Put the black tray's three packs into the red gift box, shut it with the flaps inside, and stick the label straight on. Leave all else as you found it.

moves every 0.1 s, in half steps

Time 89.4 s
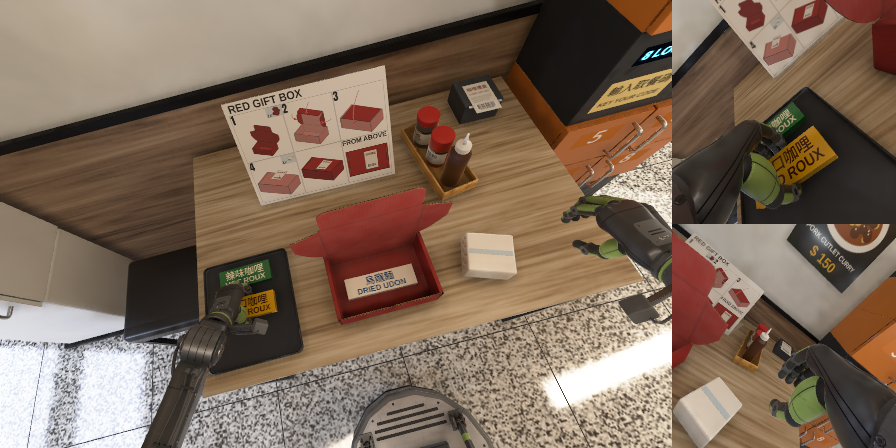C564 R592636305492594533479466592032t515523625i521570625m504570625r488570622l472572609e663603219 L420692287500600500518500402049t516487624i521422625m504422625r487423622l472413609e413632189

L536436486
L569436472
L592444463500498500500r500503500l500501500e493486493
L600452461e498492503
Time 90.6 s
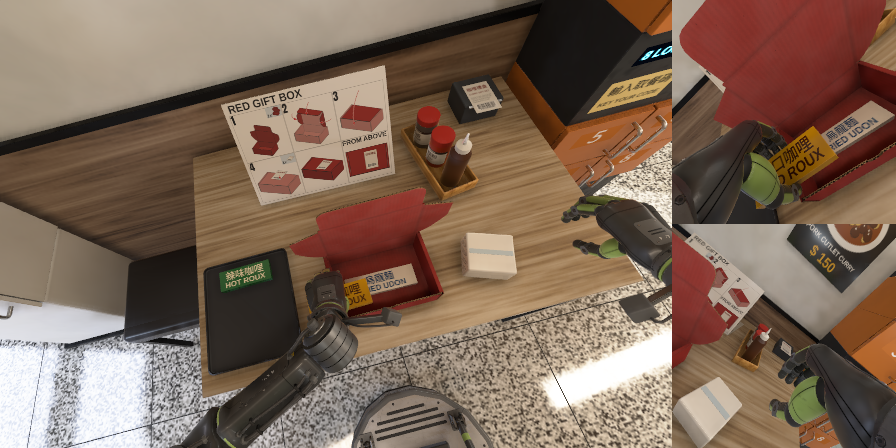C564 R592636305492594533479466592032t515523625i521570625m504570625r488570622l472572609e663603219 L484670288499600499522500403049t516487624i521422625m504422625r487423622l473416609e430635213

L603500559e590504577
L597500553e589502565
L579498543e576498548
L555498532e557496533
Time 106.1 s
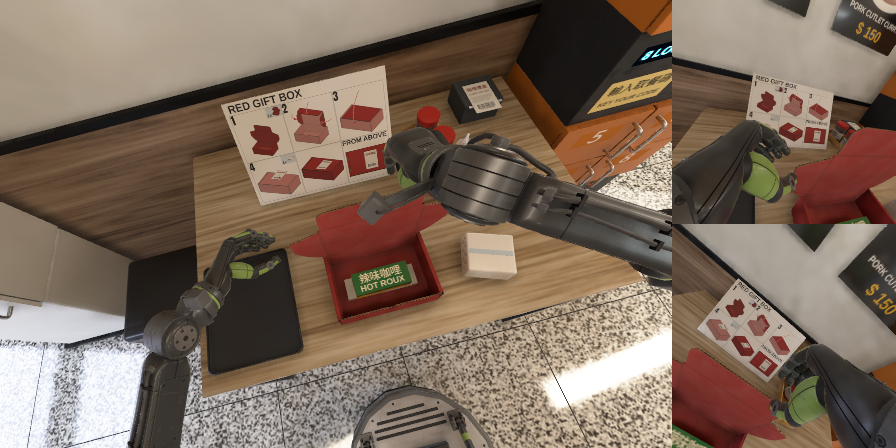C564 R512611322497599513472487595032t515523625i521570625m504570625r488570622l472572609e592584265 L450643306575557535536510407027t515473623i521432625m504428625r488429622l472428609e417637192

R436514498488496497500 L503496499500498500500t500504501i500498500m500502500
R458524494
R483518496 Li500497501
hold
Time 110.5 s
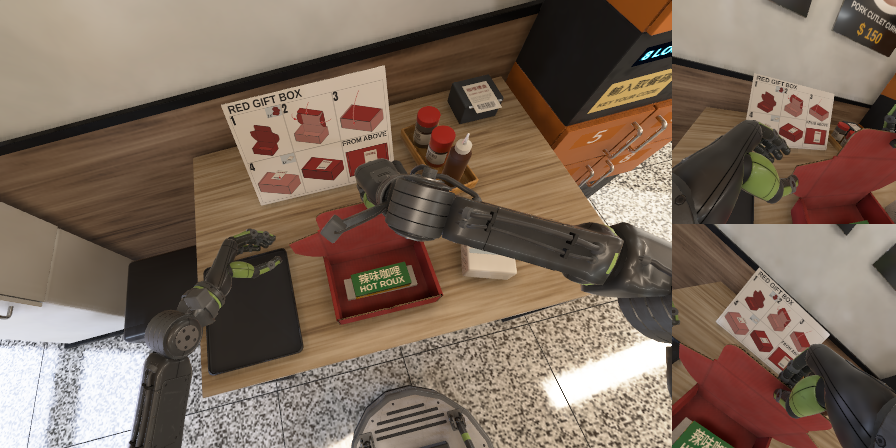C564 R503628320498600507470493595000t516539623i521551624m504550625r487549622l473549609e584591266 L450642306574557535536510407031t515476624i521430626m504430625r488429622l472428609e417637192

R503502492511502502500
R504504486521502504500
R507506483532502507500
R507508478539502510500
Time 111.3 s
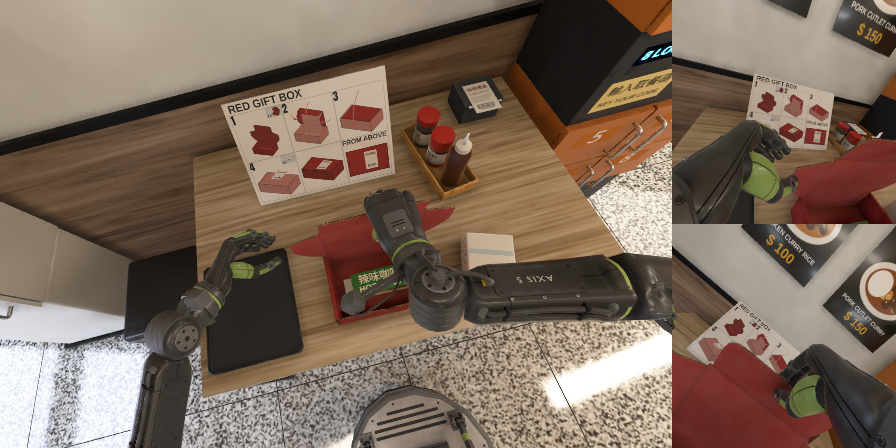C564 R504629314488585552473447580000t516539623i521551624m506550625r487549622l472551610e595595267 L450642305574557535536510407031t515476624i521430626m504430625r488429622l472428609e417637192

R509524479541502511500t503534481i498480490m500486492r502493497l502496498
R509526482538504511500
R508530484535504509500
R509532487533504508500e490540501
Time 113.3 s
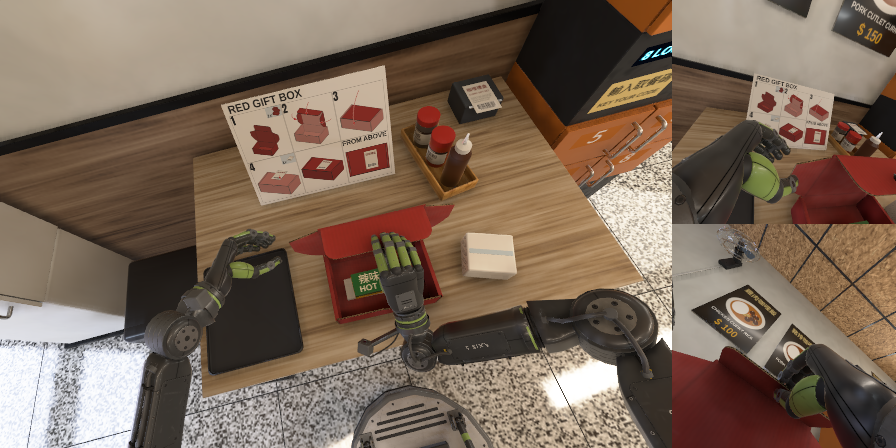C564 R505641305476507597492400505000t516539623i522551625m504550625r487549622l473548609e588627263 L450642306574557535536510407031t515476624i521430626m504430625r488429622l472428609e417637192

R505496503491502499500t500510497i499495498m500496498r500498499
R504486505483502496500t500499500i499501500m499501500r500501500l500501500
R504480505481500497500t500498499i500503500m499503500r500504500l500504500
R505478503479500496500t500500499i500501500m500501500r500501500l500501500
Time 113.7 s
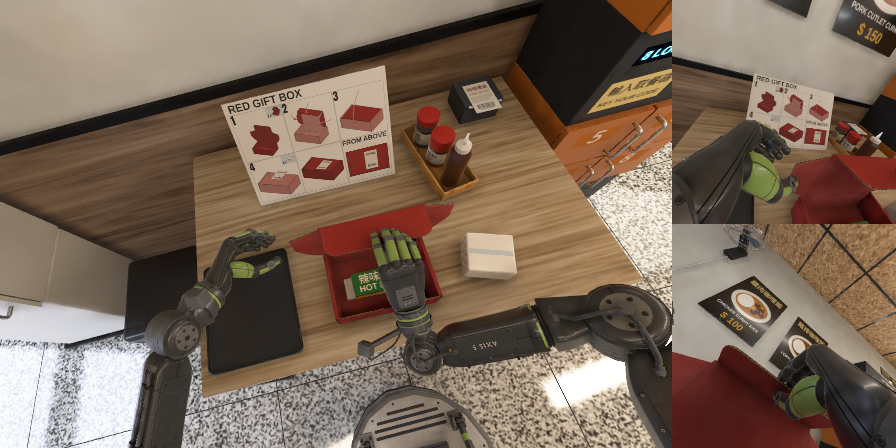C564 R505639306477516596489402514001t516537624i522553625m503552626r487551622l473550609e590625264 L450643306574557535536510407031t515476624i521430626m504430625r488429622l472428609e417637192

R507472497476500496500t500499500i500501500m500502500r500502500l500502500
R506466487472500496500t500493501i500507500m500510500r500510500l499507500
R512456475470500494500t499486501i500516500m500516500r500515500l499521500e522460507
R522450464466498497500t499494500i500507500m501508499r500509500l500519500
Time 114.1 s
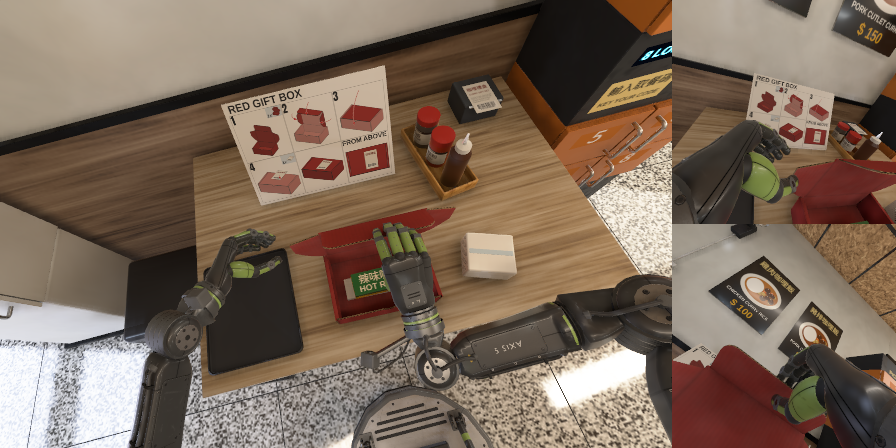C564 R507632303478539589485408537022t516528624i522564625m503564626r487563622l472564610e595618266 L450643306574557535536510407031t515476624i521430626m504430625r488429622l472428609e417637192

R548462475462494506500t499493500i499509500m501509499r500510500l501513499
R577480493458488515500t500497500m501505500l500505500e605478484
R594496510458486523500e632482468
R603504519459484528500l499500500e638484448
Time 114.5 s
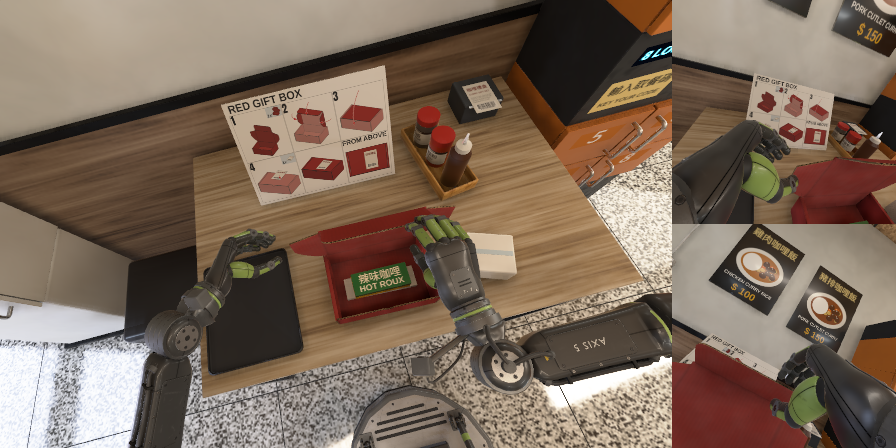C564 R523630302465561571490422562031t515524624i521570625m504570625r487570622l472573609e616612262 L450642306574557535536510407031t515476624i521430626m504430625r488429622l472428609e417637192

R603508523457484532500e639484432
R600508523457484529500e627480421
R593512531457484529500e607482420
R581516537458484530500e581482429
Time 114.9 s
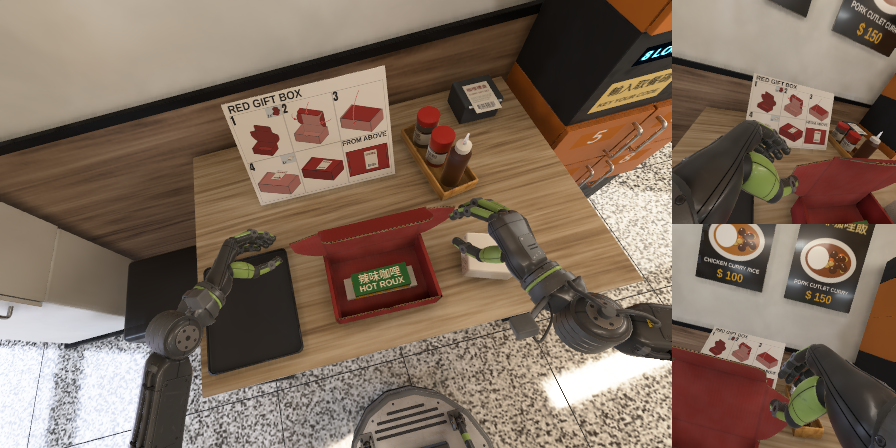C564 R543633307443570543497445584031t515524624i521570625m504570625r487570622l472572609e643609246 L450642306574557535536510407031t515476624i521430626m504430625r488429622l472428609e417637192

R566522549458484530500e548480453 Le497494501
R553526557459484528500
R534520554467486524500
R517516543475490519500
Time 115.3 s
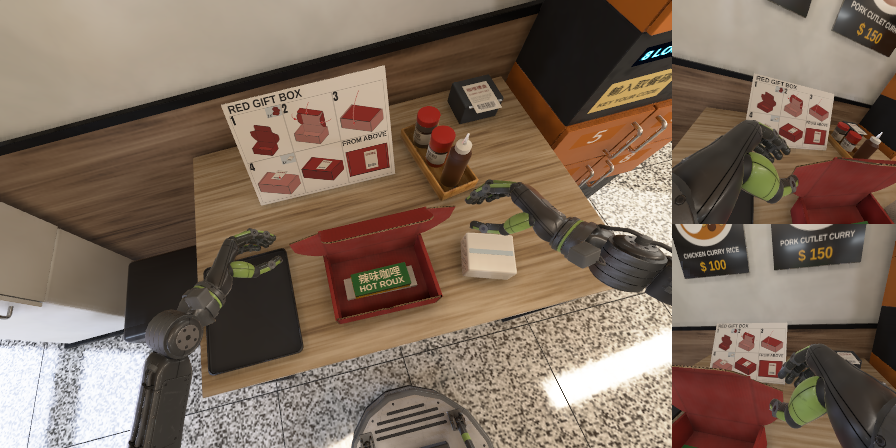C564 R552638317428567519495468595031t515524624i521570625m504570625r487570622l472572609e650604240 L450642306574557535537510407031t515476624i521430626m504430625r488429622l472428609e417636192

R507516536478492514500
R504516534479492513500
R500516532481494514500
R508510532485496512500
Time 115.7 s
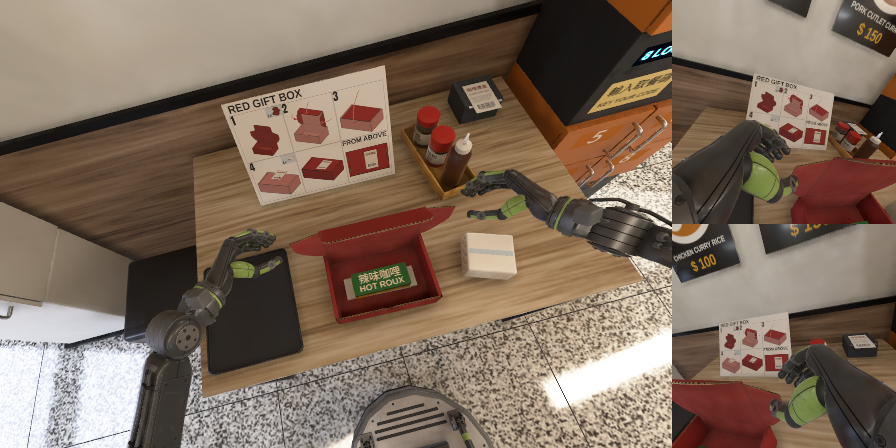C564 R553642324420560505492482598031t515524624i521570625m504570625r487570622l472572609e642592246 L450642306574557535537510407031t515476624i521430626m504430625r488429622l472428609e417636192

R515508532489498509500e447440529
R512506525488498507500e464478522
R506508509
R503502499497498501500
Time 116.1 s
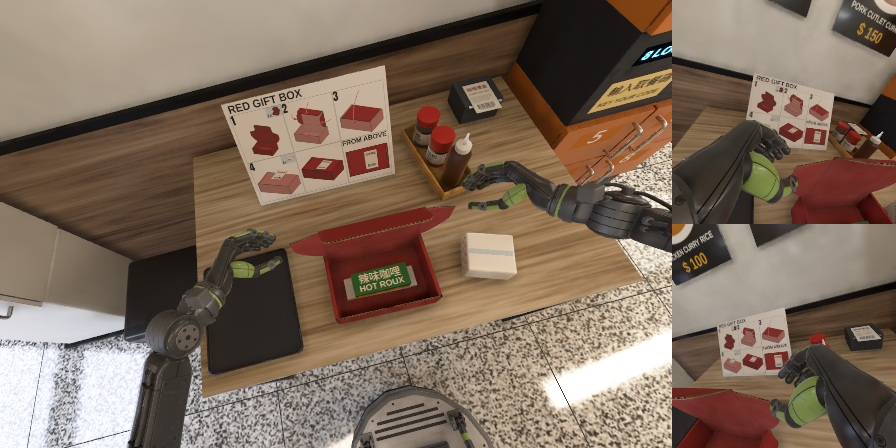C564 R555643330417556498491490599031t515524624i521570625m504570625r487570622l472572609e634584251 L450643306574557535536510407031t515476624i521430626m504430625r488429622l472428609e417636192

hold
hold
R494506484500504500500m500499500 L514508504500502500500t500498500i500502500r500502500l500501500
R487514472500508500500r500498500l500498500 L530518513t500493499i500504499m500501500r500503500l500503500
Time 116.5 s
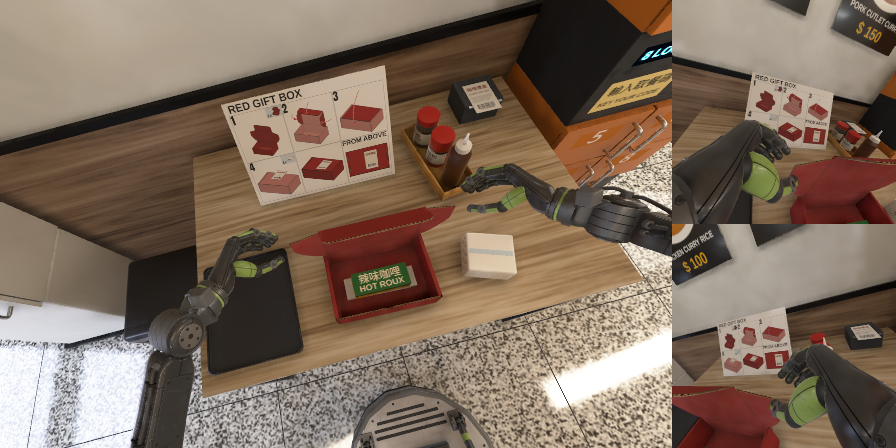C564 R554644328417556499492490599031t515524624i521570625m504570625r487570622l472572609e636585250 L452644307575557535536510407029t515475624i521431626m504430625r488430622l472428609e417637193

R484518477t500505500i500498500m500498500 L539524517501502498500t500497499i500502499
R477518492t500503500i500497500m500497500r500497500l500497500 L538522516501504498500t500493498i500504499m500502499r500503500l500503500
R468520498t500504500i500498500m500498500 L536524514t500501500i500499500m500500501
R465520498i500497500m500497500r500498500l500498500 L533522512500502500500t500495499i500502500m500501500
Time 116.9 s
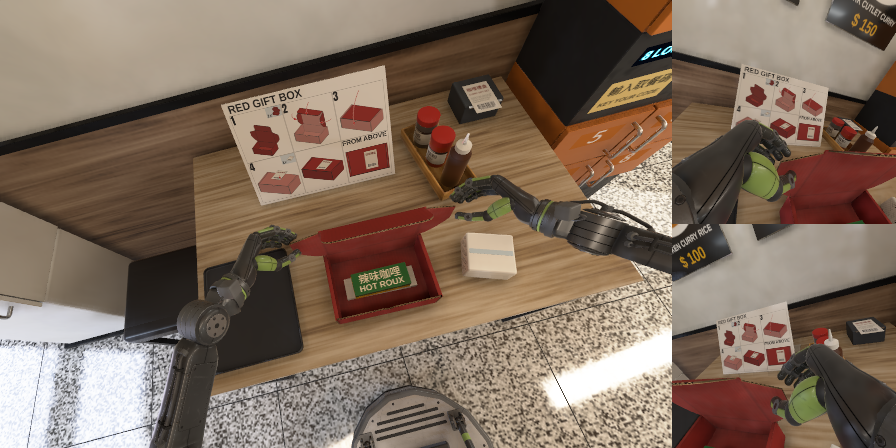C564 R549648326417556501494490599025t515527624i521568625m504567625r487567622l472569609e638595250 L459649310576556533534510406022t515470623i521435625m504431625r488433622l472431609e421640197

R468518498t500503500i500498500 L520512506t501490498i499505499m500503499
R472516498t499500500 Lt501486496i499507498m500504498
R485510497t500505499i500498499m500498499 Lt499505502i500499501m500502501
Rt500499500i500499500m500500499 Lt499505502i500498501m500500501
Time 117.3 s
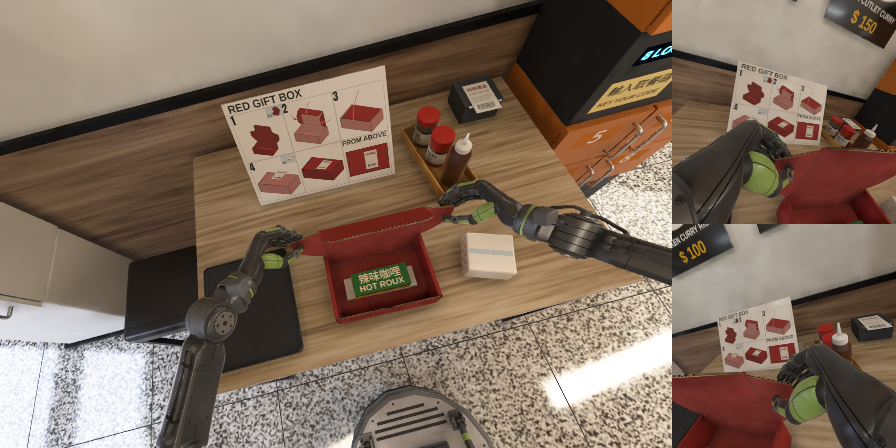C564 R543652326417556501494490599019t515531624i521565625m504564625r487566622l472568609e637603252 L461651311576556533533510406013t515464623i521437624m504434625r488434622l472432609e423641198

Rm500501500 L501498498t499511503i501496502m500500501
Rt500502501i500498501m500496501r500495500l500495500 L501498498t500499501i500503500m500505500r500506500l500506500
Ri500496501m500496501 Lt500498501i500504500
Rt500504500i500495500m500495500r500495500l500495500 Li500505500m500505500r500506500l501506500
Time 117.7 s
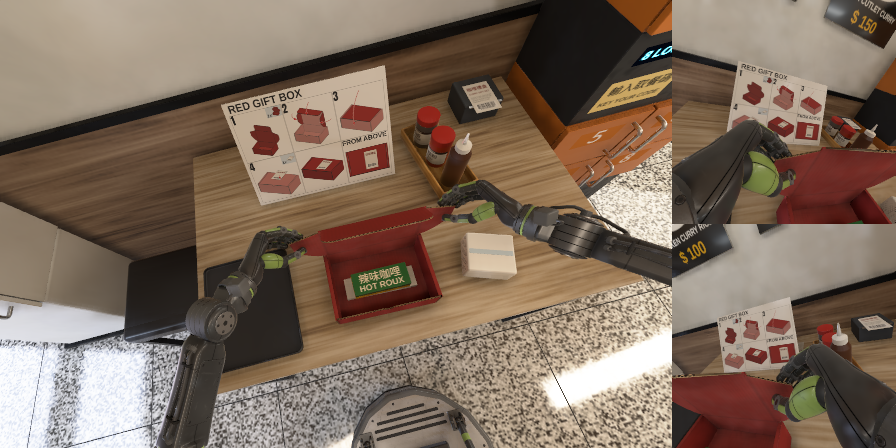C564 R543652326417556501494490599015t515532625i521562626m504561626r487562622l472564609e637603252 L462651311576556533533510406013t515467624i521439625m504438625r488439622l472437609e423641198

Rt500505500i500494500m500494500r500495500l500495500 Lt500496500i500504500m500505500r500506500l501506500
Rt500505500i500493500m500494500r500495500l500495500 Lt500495500i500504500m500505500r500506500l500506500
Ri500494500m500494500r500495500l500495500 Li500505500m500505500r500506500l500506500
Rt500505500i500493500m500494500r500495500l500495500 Lt500495500i500504500m500505500r500506499l500506500
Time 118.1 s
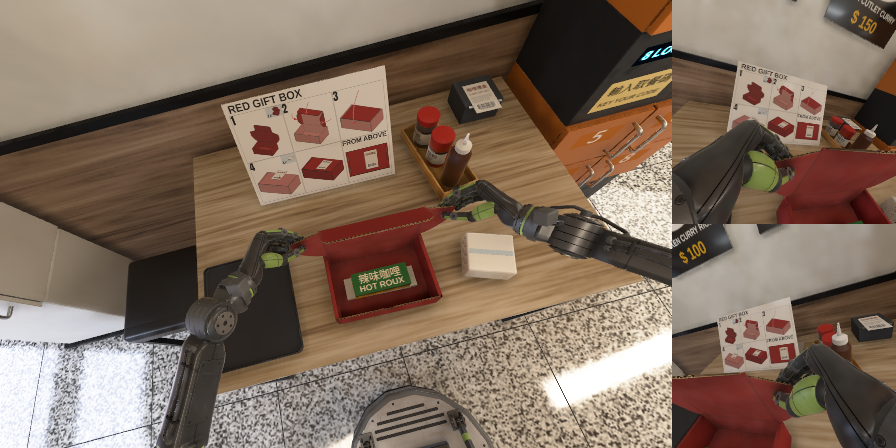C564 R543652326417556501494490599004t515537625i521555626m504555626r487557622l472559609e637604252 L462651311576556533533510406003t515462625i521444625m504444625r488445622l472443610e423641198

Rt500505500r500495500l500495500 Lt500495500i500505500m500505500r500501499
Rt500502500i500497499m500499499r500494500l500495500 Lt500497499i500501500m500500499r500502499l500503500
Rt500507497i500495498m500498498r500493500l500493500 Lt501491496i500504498m500501498r500502499
Rt501514494i499493497m500497498r501498499 Lt501485494i499507497m500503498
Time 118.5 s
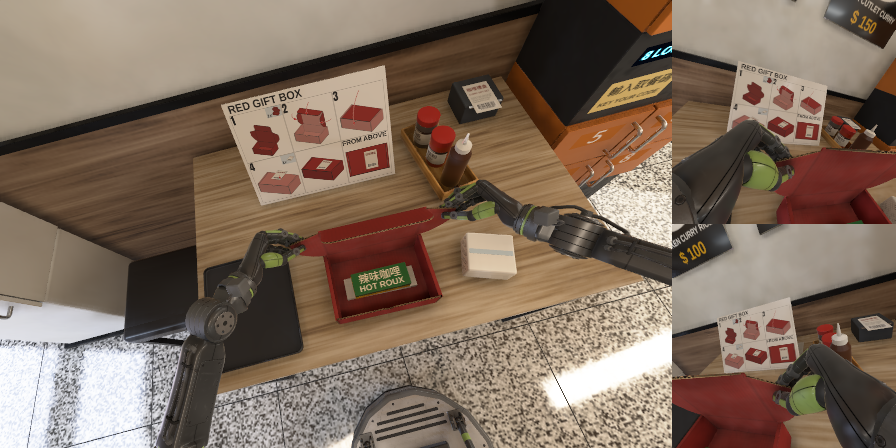C564 R543652326417556501494490599000t515536625i521550626m504552625r487550623l472551609e637603252 L462651311576556533533510406000t515461624i521446625m504446625r487446622l472448610e423641198

Rt502521492i499493497m500496498r501497499 Lt502483493i499508496m500504498r501503499
Rt502520492 Ll500501500
Rr500499499 Li500508497m501504498
Rt502518493i500493497r500498499
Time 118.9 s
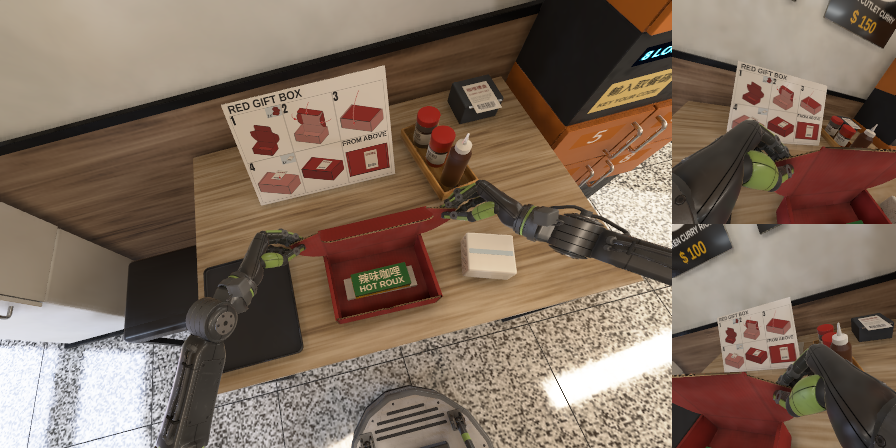C564 R543652326417556501494490599000t515537624i520550625m504551624r487550622l472549609e637603252 L462651311576556533533510406000t515459624i521446625m504446625r488446622l472449610e423641198

R498498499500502500500
hold
hold
hold
hold
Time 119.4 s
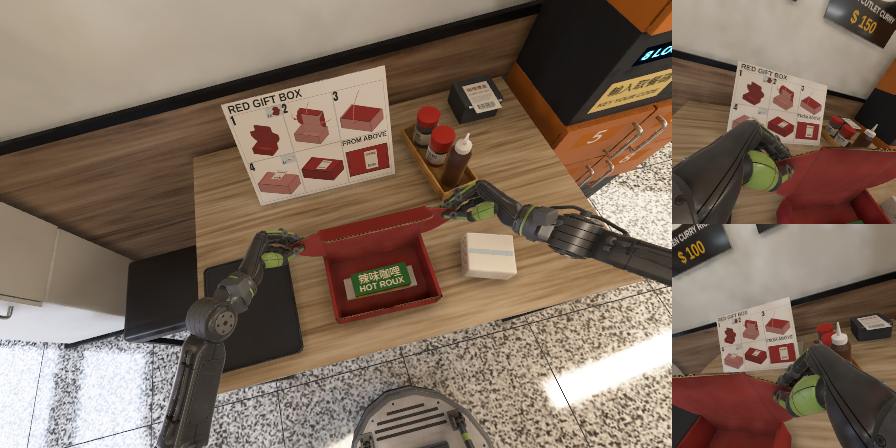C564 R543652326417556501495490599000t515537624i521550625m504551624r487550622l472549609e637604252 L462651311576556533533510406000t515459624i521446625m505446625r488446622l472449610e423641198

R498498492499504502500 L502498494498496499500
R499498487496512499500e513542487 L502498489496488499500
R501498481494520498500e514560483 L507498483494480498500
R498500477491528499500e514566478 L510498478492472497500
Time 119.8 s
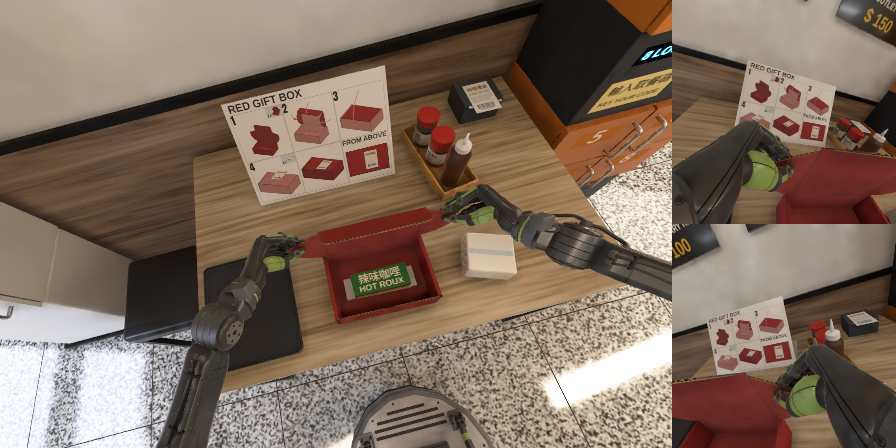C564 R543652324418557508505494600000t515537624i521550625m504551624r487551622l472549609e640612249 L462651309572557539543506410000t515460624i521447625m505446625r488446622l472449610e421641196

R499500473490536501500e507558483 L514498476491464496500
R496500471489542502500i499495497r501496498 L517498475490460493500m500504499r500505498
R490500472488542504500 L520496477489458491500
R486500471488542507500 L522496478491458489500
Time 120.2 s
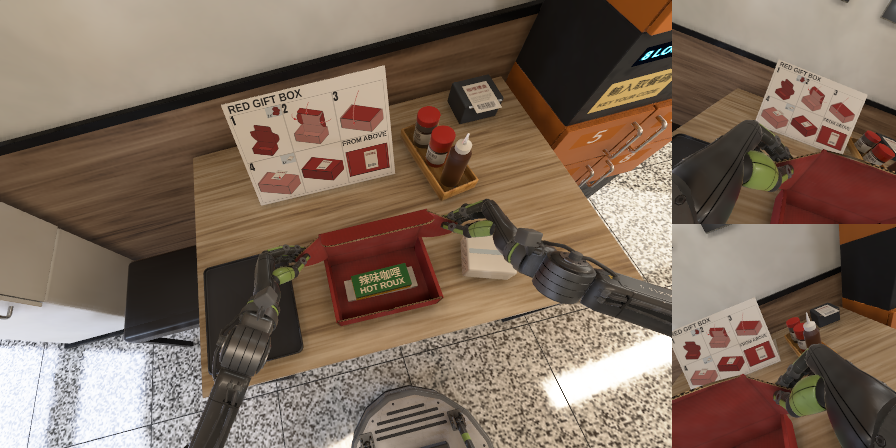C564 R543652319423557527535502594000t515537624i520549625m504551624r487551622l472549609e640622247 L465651305561558555568498427000t515460624i521447625m504446625r487445622l472449610e424647193

R483500472487542508500 L525496481493458488500
R480500472489542509500 L527498482493458488500e545536523
R477500473489542509500 L529498486494458487500e549532531
R475502473491542511500 L529496488496458485500e556530535
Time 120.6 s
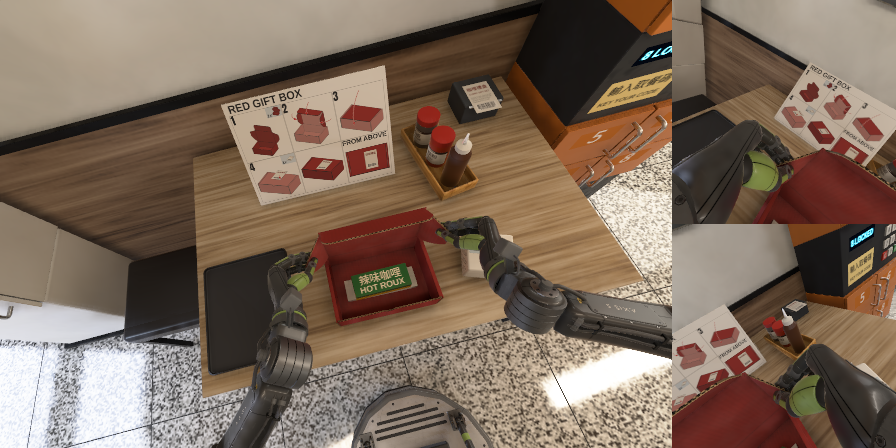C564 R540652315431555546562512578000t515537624i520550625m504551624r487550622l472549609e632628251 L469651302546556569587489452000t515460624i521447625m504446625r487446622l472449610e432654196

R475502476493540510500 L531496490497460486500e560528536
R474502478493538510500 L531498490497462486500e562526537
R473504479495534511500e429546513 L531500490499464487500e560524533
R474506478498530511500e432556500 L528502490502468489500e555520525
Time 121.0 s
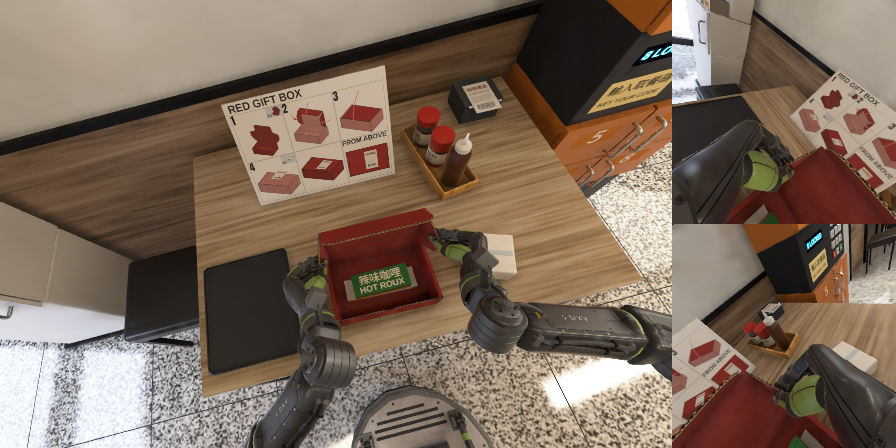C564 R536652312442552562580520557000t515536625i520550625m504551624r487550622l472549609e618635255 L474652300529553580596480478000t515461624i521447625m504446625r487447622l472449610e444660203

R479510474501526510500i500496498r501498499e441556492 L524504485506474492500e545518511
R483516472503520509500e452554485 L523508480507480493500e535518502
R488520468506512506500e468552476 L521514476506486494500
R492524466505506503500e481550471 L516518472507492497500
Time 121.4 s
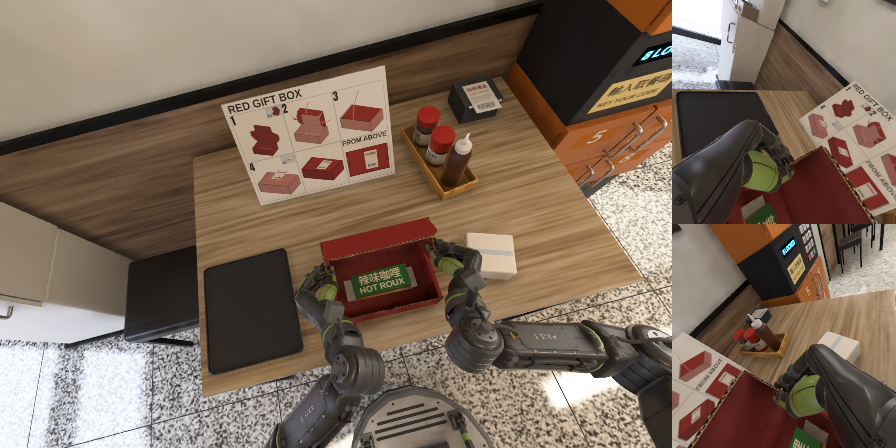C564 R535655307449547572586522546000t515537624i521550625m504552625r487551622l472549609e609646252 L477654296519548586597478491000t514461624i521447625m504445625r487446622l472449610e451664203

R496530466505502503500e492548466 L514522471507498500500t504483494
R498534467506498502500e498548463 L512526472507502500500
R498536470506498502500e502546461 L509530472507502500500
R498540470504496501500e505544457 L508534474506502502500
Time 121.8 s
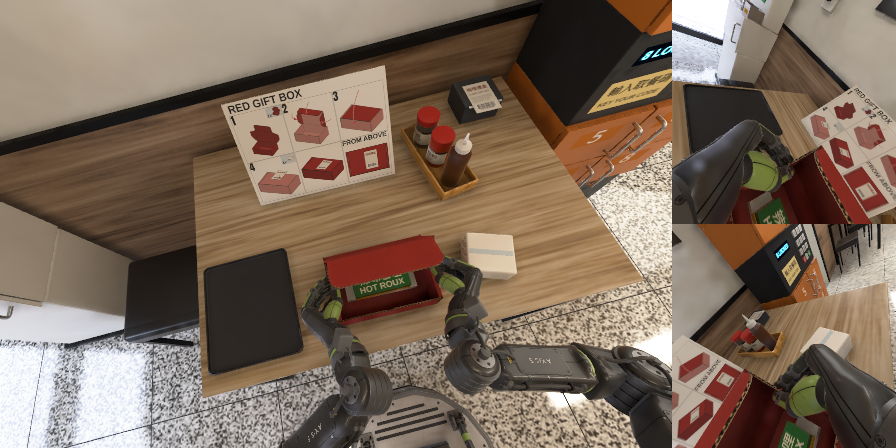C564 R535659301450542575586521546000t515537624i521550625m504552625r487551622l472549609e608656244 L478658291517542589598480491000t514461624i521447625m504445626r487446622l472449610e451668196

R501542474506494499500e512540453 L507536476503506502500
R504542479506490499500e521534454 L504536479503510502500
R504536486504488498500e527524460 L500532486503512502500
R504528491502488497500e522514471 L498524492503510502500
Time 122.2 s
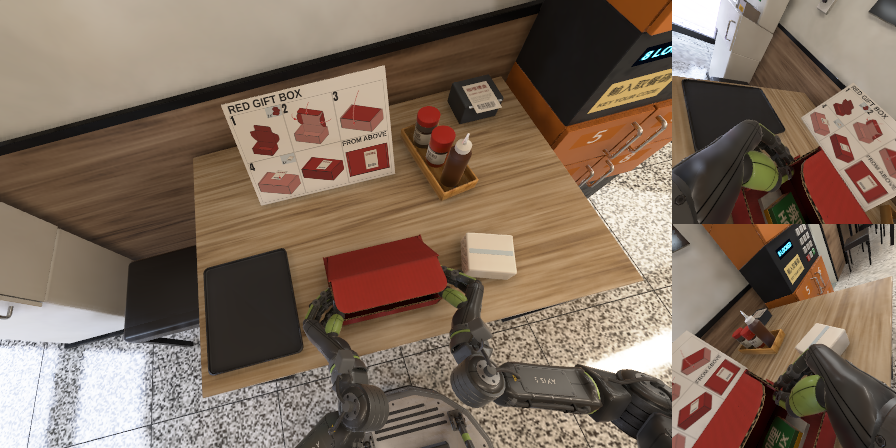C564 R537666296446538575584517552000t515537624i521551626m504552625r488549621l472549609e612663235 L479665286521538590597483484000t514461624i521448625m504445626r487446622l472449610e447670188

R501518496501492498500 L499514497
Rt502519493m501495497r500500499
Lt505483494i499506498m500506497
hold
Rt501515495i500498499m500496498
Rt500505499i500499500m500499500
Rt500499500i500501500m500501500r500501500l500501500
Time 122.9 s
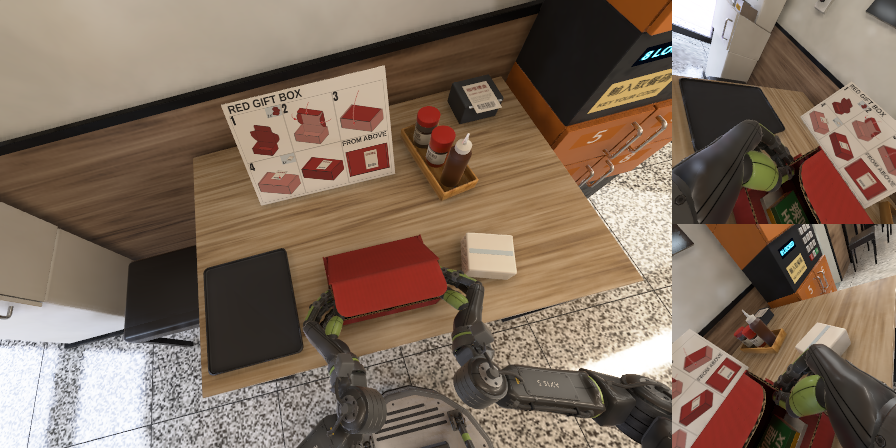C564 R537667296444537574583517554001t515536625i521551626m504553625r488550620l472549609e614664233 L479666286522538590597484483000t515462624i521447625m504445626r487447622l472449610e446670186

Rt500497500i500504501m500503500r500504500l500504500 L501502503498502499500
Rt500495500i500506501m500505500r500506501l500505500
Ri500506501l500505500
Rt500499500r500502500
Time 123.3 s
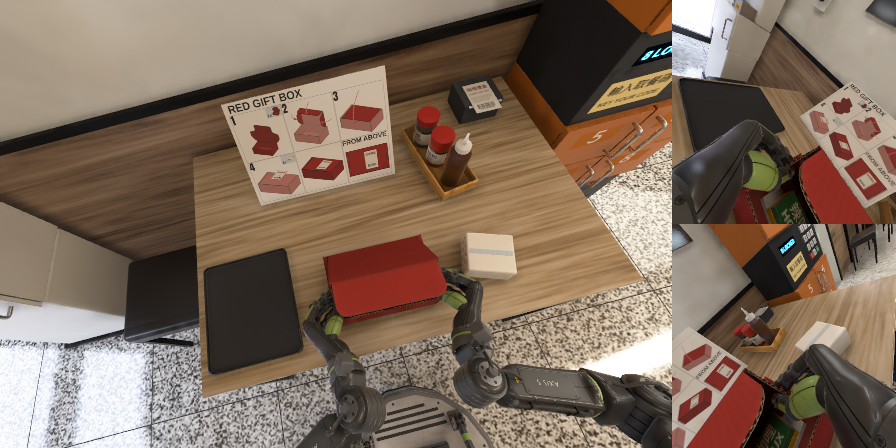C564 R537668296444538574582517554009t515531625i521553626m504557625r488555621l472553609e614664233 L479666286522538590597484483000t515461624i521447625m504445626r487448621l472449610e446670186

Rt500502500i500506500
Ri500507500
hold
Ri500505499m500501500r500503500l500502500
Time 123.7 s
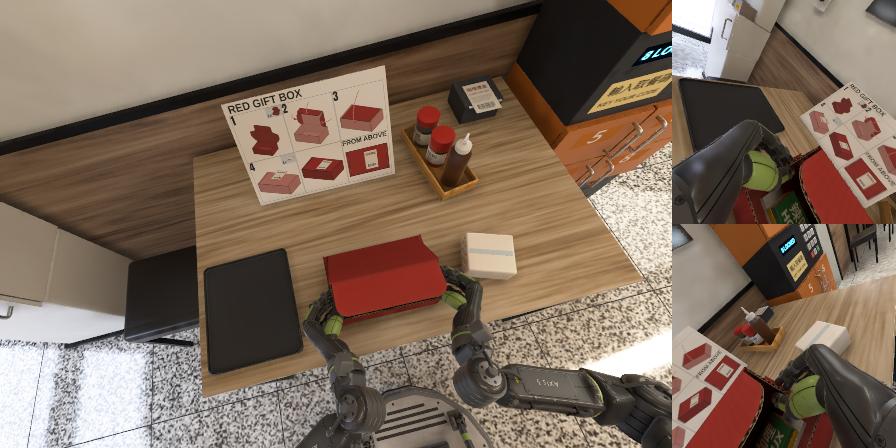C564 R537668296444538573582517554010t515533625i521558627m504558625r488555621l472555609e614664233 L479666286522538590597484483000t515462624i521447625m504445625r487448621l472449610e446670186

Ri500503499r500504501l500507500
Rt500497499i500504499m500505500r500508501
Rt500496499i500504499m500506500r500507501l500508500
Rt500496500i500503500l500507500
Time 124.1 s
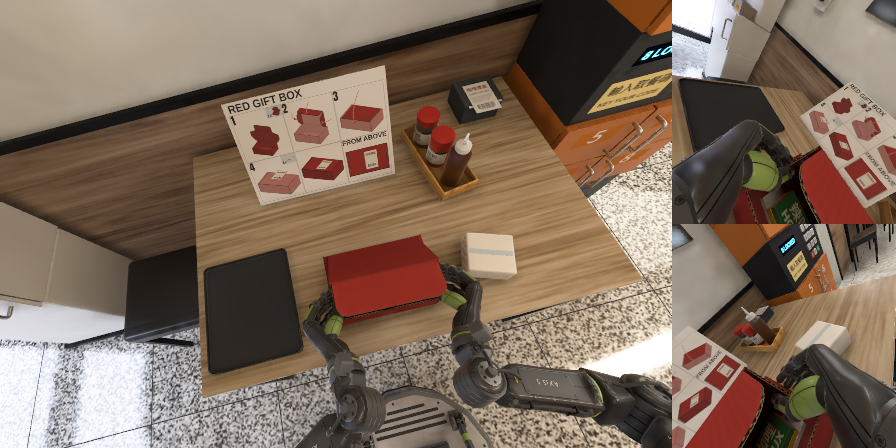C564 R537668296444538573582517554016t515531624i521563625m504562625r488563622l473562609e614664233 L479666286522538590597484483000t515462624i521447625m504445625r487448621l472449610e446670186

hold
R501498496t500498500i500502500m500502500r500503500l500504500
R504490479e499512483
R511480459t500495500i500505500m500505500r500505500l500505500e502522468
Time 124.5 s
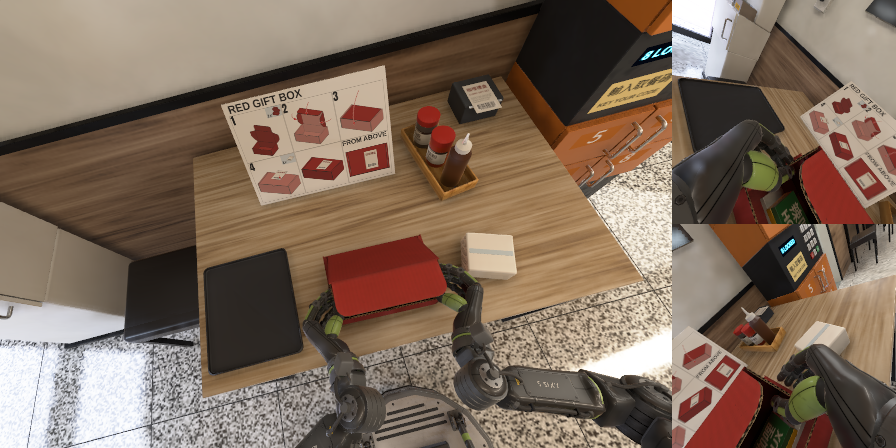C564 R537667294444538573582517554022t515528624i521566625m504565625r488566622l473568609e614665232 L479666286522538590597484483000t515462624i521447625m504445625r487448621l472449610e446669186

R523468455498492492500i500504500l500504500e516518465
R537462467498484482500t500494500i500505500m500505500r500505500l500505500e542498477
R551458488496474473500t500495500i500505500m500505500r500505500l500505500
R556458506495466465500t500495500i500505500m500505500r500505500l500505500
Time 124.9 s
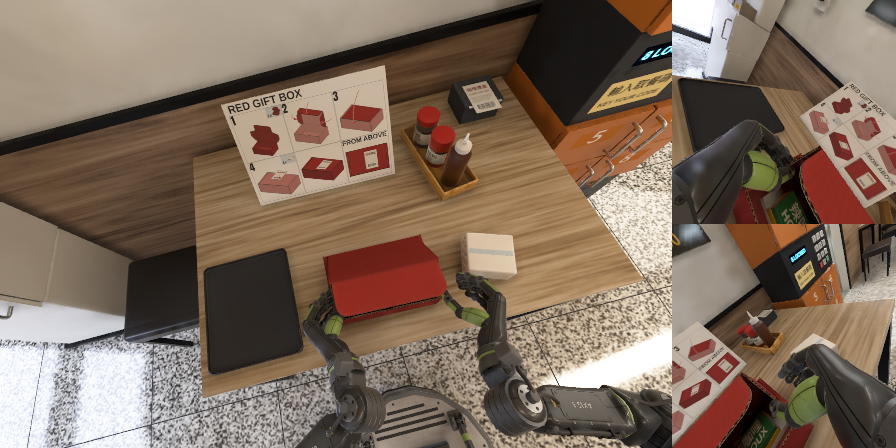C564 R545660287441547566577509563034t515522624i521572625m504571625r488572622l473574609e623663228 L479666286522538590597484482000t515462624i521447625m504445625r487448621l472449610e446669186

R546454514494462462500t500495500i500505500m500505500r500505500l500505500
R529450514494462462500t500495500i500505500m500505500r500505500l500504500
R509446516494462462500t500495500i500505500m500505500r500505500l500504500e536426543 L501502498
R489444517494462462500t500495500i500504500m500505500r500505500l500504500e510434553
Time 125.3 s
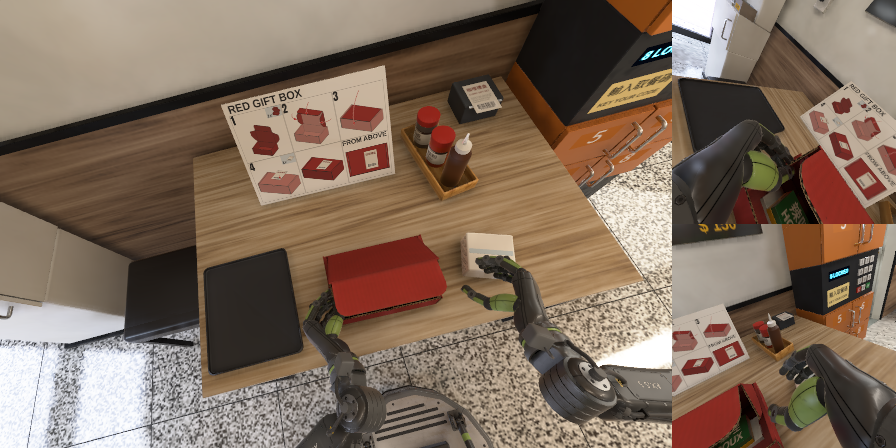C564 R551651290441566546556492583047t515516624i521578625m504578625r488578622l473580609e636647235 L479666286522538590597484483000t516461624i521447625m504445625r487448621l472449610e446670186

R473442518493464464500t500496500i500504500l500504500e484442559
R463440519493464464500t500495500i500504500m500504500r500504500l500505500
R456440516494462462500 L500502500498502499500
R449444514494462462500t500496500i500504500m500504500r500504500l500504500
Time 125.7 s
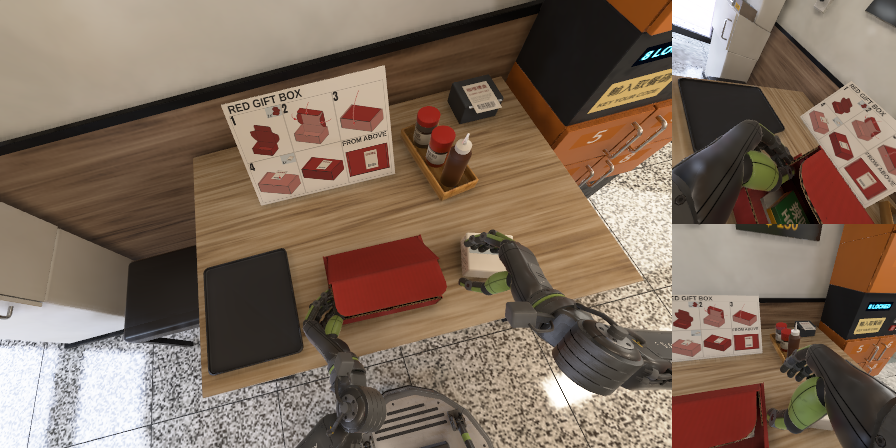C564 R544639294452583527528485595057t515511624i521583625m504583625r488583622l473586609e630636248 L479666286522538590597484482000t516461624i521447625m504445625r487448621l472449610e446669186

R433454510494462462500l500501500 Li499507497m500506496r500501500
R416468506495464465500t501497500i500503500m500503500r500503500l500501500
R402488499497470469500l500501500
R395506492497476476500r500502500l500501500e398472538
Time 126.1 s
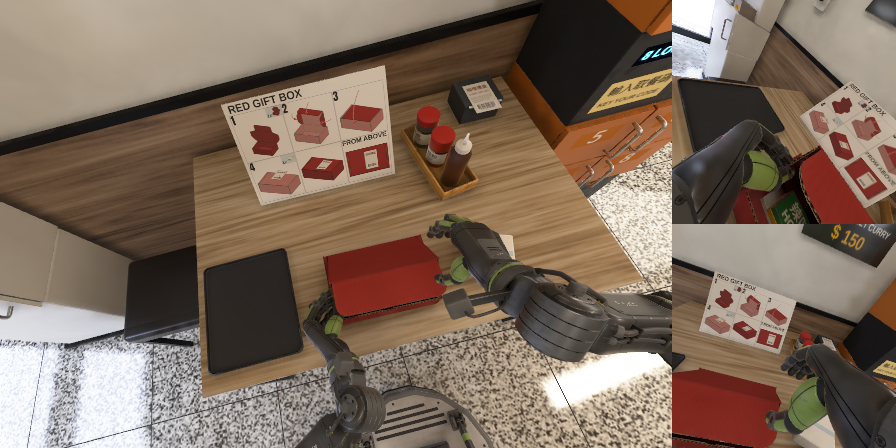C564 R528633295470595513498485599064t515508624i521586625m504586625r488587622l473588609e611626261 L479666286523538590597484482000t516461624i521447625m504445625r487448622l472449610e446669186

R392514488497478479500t500499500i500501500m500501500l500501500e397476528
R400520488498482482500l500501500e404482518 Lt503487495i500505498m500505498
R423532489499486487500 Lt501495499i500502500m500502500r500501500
R451544491500490493500 Lt500501500i500499500m500499500r500499500l500499500
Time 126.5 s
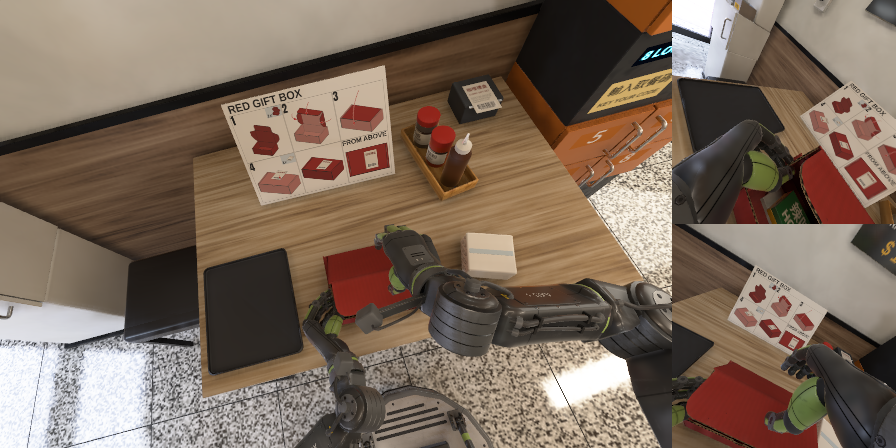C564 R507638292483598508482489598065t515507624i521587625m504587625r488588622l473590609e592623265 L478667286523538590597484482001t516462625i521447625m504446625r487448622l472449610e446669186

R478550493499496497500 Lt500503500i500497500m500496500r500496500l500496500
R496546495 L503498495t500499500i500500499m500499500r500499500l500499500
R504526498 L507488478t500501500i500498500m500498500r500498500l500498500
R504508498 L507478461t500508500i500491500m500492500r500491500l500489500
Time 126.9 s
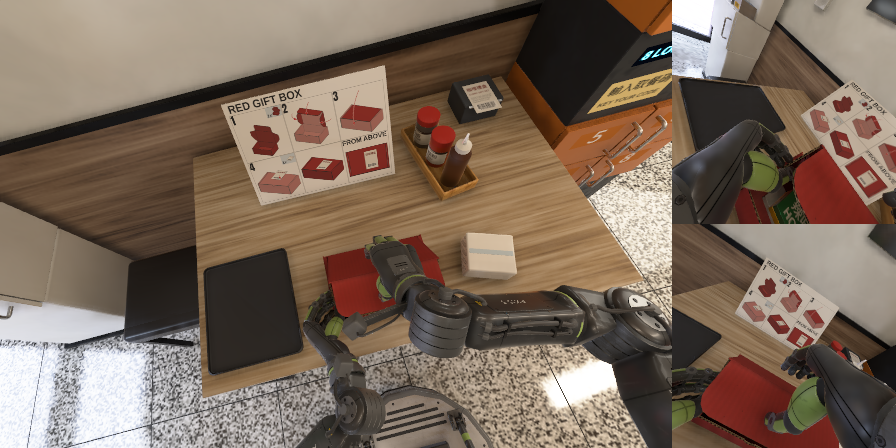C564 R504647291484599507480490597066t516506624i521587625m504587625r488588622l473590609e590627263 L479666284523539589597483482005t516464625i521445625m504443625r487446622l472447610e445670185

L493474457498508503500i500489500r500492499l500488500
L474474463496520509500t499504499i500494500m500496500r500493500l500492500
Rt499499500 L451480487494532516500t499501500r500497500l501496500e404438467
L435486507489542519500t499498500i500503501m500502501r500500501l501500500
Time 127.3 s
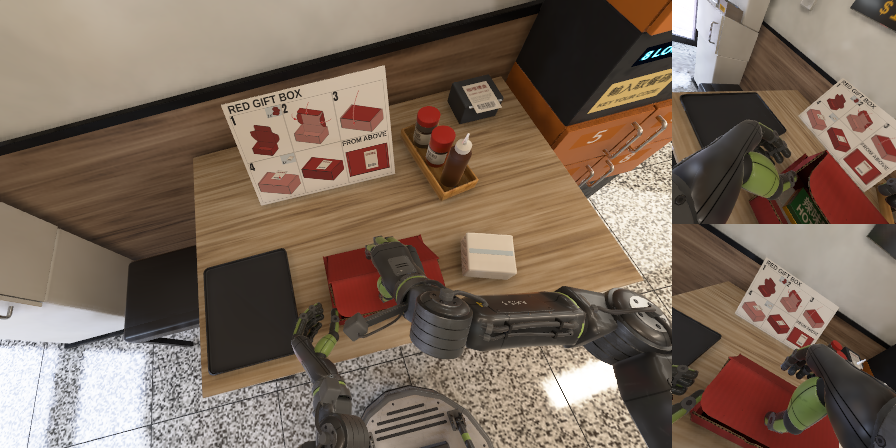C564 R504648291484598507480490597065t516507624i521587625m504587625r488588622l473590609e590628263 L474662278532543584595489469019t515470624i521436625m504437625r487437621l472436610e433663178

L436488524488546521500t500493499i500501500m500499500r500501500
Rt499499500 L445490535488546521500t500496500i500503500m500503500r500503500l500503500
L461494548488546521500t500496499m500501499
L474498560490546522500t501493498i500504499m500503499r500503500l500503500
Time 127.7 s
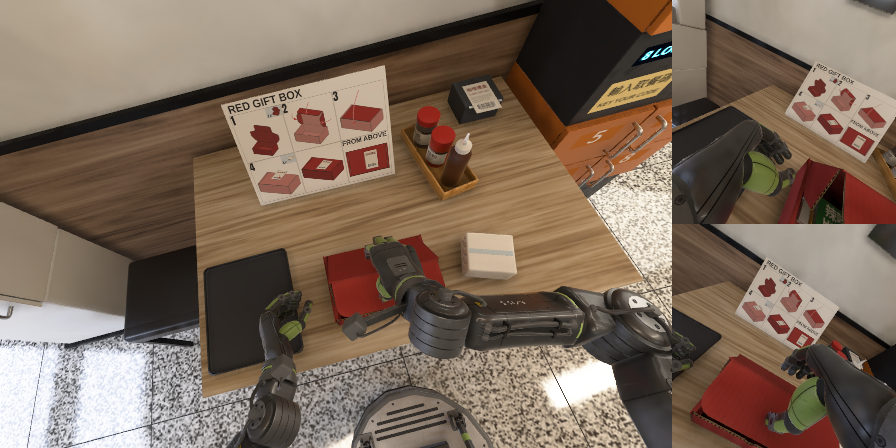C564 R504648291484599507480490597066t515506624i521587625m504587625r488588622l473590609e590628263 L462661284550557565580498440012t515466624i521439625m504439625r487439622l473437610e416645176

L488500572490546522500t500499500i500501500m501500500
L497502580488546521500t500496499i500502499m500501500r500504500l500503500
L505504583488546521500t499501502i500503501m500503501
L511506584490546522500t500499501r500505500l500506500
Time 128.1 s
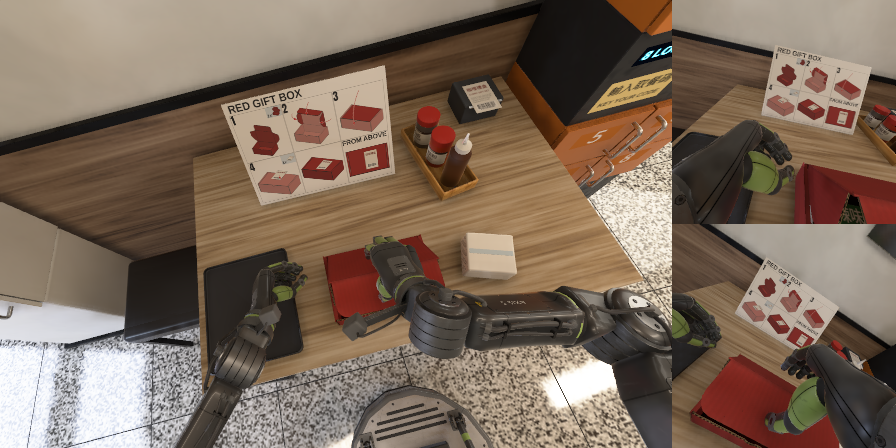C564 R504648291484599507480490597066t515506624i521587625m504587625r488588622l473590609e590628263 L461662300559570540555501417006t515462623i521442625m504440625r487443622l473441610e415635190

L524512583491544521500t500498501i500503501m500504501r500505500l500506500
L539520579491542521500t500495500i500506500m500505500r500505500
L555530561493534517500t500495500i500506500m500506500
L566534545497522512500m500506500e557502569
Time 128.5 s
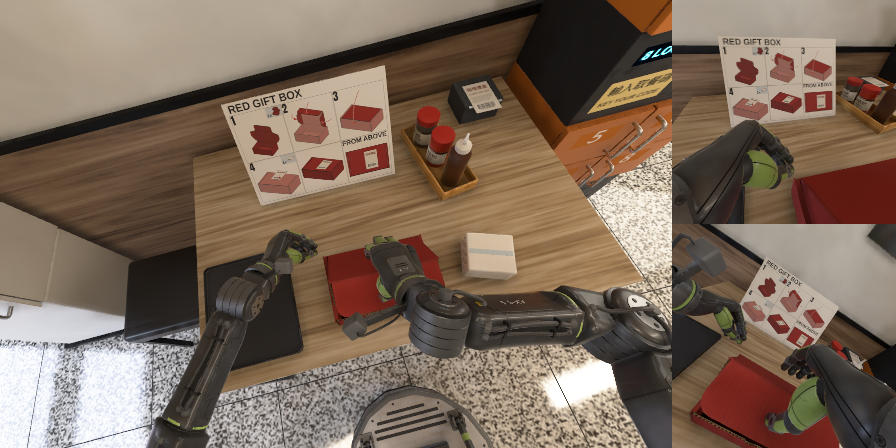C564 R504648291484599507480490597066t515506624i521587625m504587625r488588622l473590609e590627263 L467667315558579518528501404000t515459625i521446626m504446626r487449622l472446610e425631210

L566538527497514508500t500495498i500505498m500502499
L560536518498510506500t501490497i500507498m500502499
L546536507
L536534500t501495499i499504499m500501500
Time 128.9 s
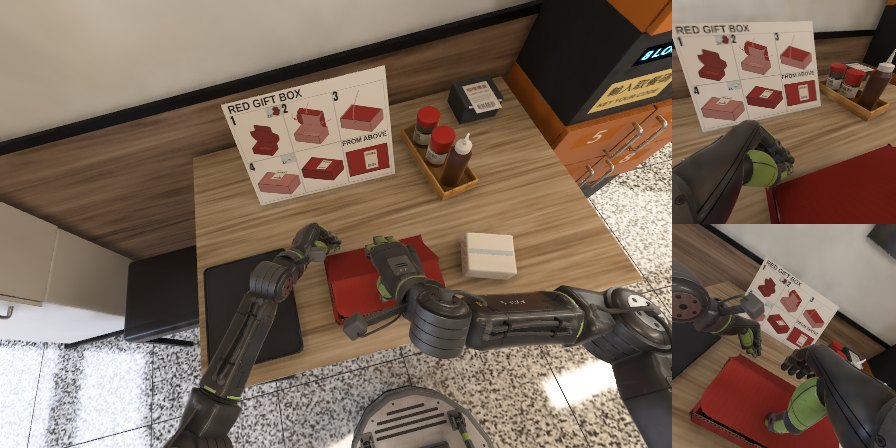C564 R504648291484598507480490597066t515506624i521587625m504587625r488588622l473590609e590627263 L478675320556582511520500402000t515457624i522448626m504448625r487449622l473447610e434633218

L529532496500500500500t501497499
L525528495t501498499i499503499
L515518496
Rt501501500 Li500503499
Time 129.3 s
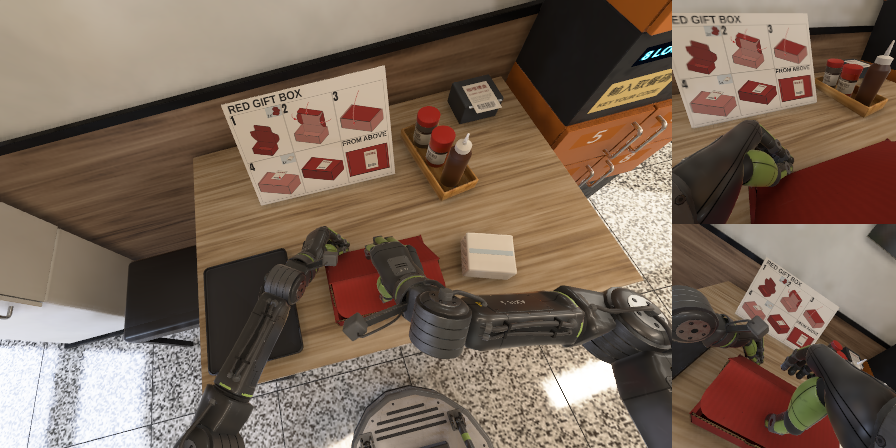C564 R504648291484599507480490597067t514505624i521587625m504587625r488588622l473590609e590627263 L483681320556582512520500402000t515456624i521447626m504448625r487449622l473447610e436636218

hold
Rt501502500 Lt500499500i500503499
Lt500499499
Rt501502500 Lt500500499i500502499
Lm500500499
Rt501502500 Lt500499499
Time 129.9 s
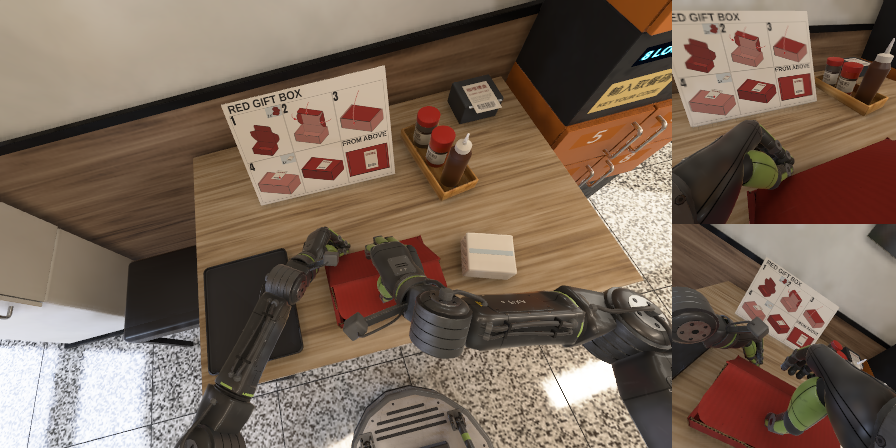C564 R504648291484599507480490597067t515505624i521587625m504587625r488588622l473590609e590627263 L484682320556582511520500402000t515458624i521449626m504449625r487449622l473447610e437636219

L503504495t500496498i500501499m500501499
R501500498t501503501 Lm500501500
R500510500494500498500 Lt500497499
R498522499482498498500 Lt500498499
R497530501474498495500
